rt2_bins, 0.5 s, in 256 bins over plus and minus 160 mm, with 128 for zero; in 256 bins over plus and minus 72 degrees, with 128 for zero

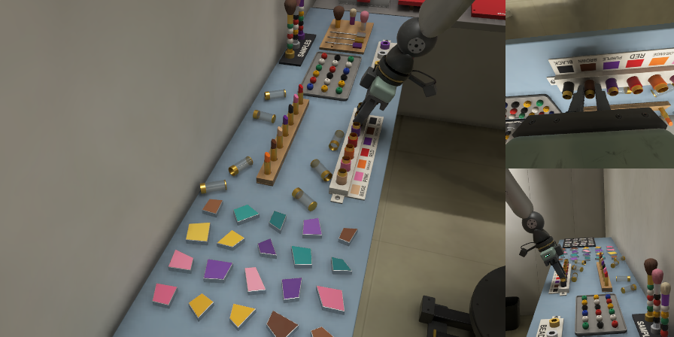R 590 27 40, 41 0 -91, 0 100 0, 20. Base. Camera 500 1000 689, 26 -72 -64, -95 -32 -3

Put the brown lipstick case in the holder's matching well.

0 128 128 126 128 128 128 175 128 128 128
